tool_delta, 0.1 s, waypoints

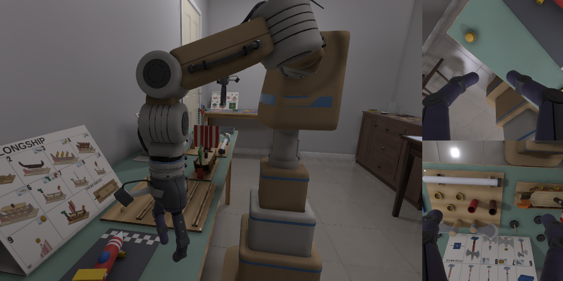R 72 109 1318, 0 100 0, -17 0 -99, 126, tips 0 -74 146, 0 74 147. L -72 300 366, 0 100 1, -59 0 81, 36, tips 0 26 146, 0 -26 146. Base. Camera 423, 0 25 97, 100 -2 0

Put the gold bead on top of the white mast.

R500500500500500500500i500500500 L531456537501502501501t500500500i500500500 B500500501
